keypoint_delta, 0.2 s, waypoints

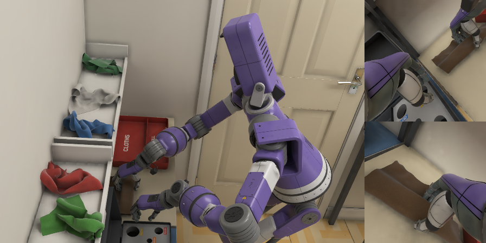R -108 1287 1262, 0 100 0, -100 0 -6, 50, tips 16 12 124, 21 77 125, 4 76 125, -13 73 122. L -23 1222 1061, -14 99 3, 97 14 -21, 27, tips 15 -26 124, 21 -68 125, 4 -68 125, -13 -68 122. Base. Camera 1305, 6 59 80, 100 -9 0

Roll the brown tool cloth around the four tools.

R498501499485500500515500502t500510500i500496500m500497500r500499499 L500500500504501499495499501t500500500i500500500m500500500r500500500 B500500500
